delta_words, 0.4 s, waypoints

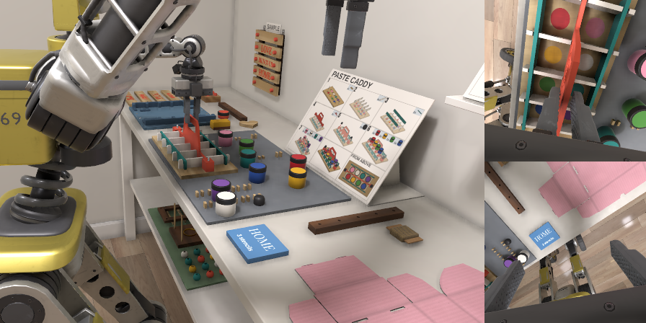R 146 80 647, 0 100 0, 4 0 -100, 110. L -130 365 1235, 0 100 0, 91 1 41, 15. Base. Camera 487, 2 37 93, 100 -6 0

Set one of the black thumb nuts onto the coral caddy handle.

R right 0 L right 9 up 37 away 19 cw 2 open 4 B500500500
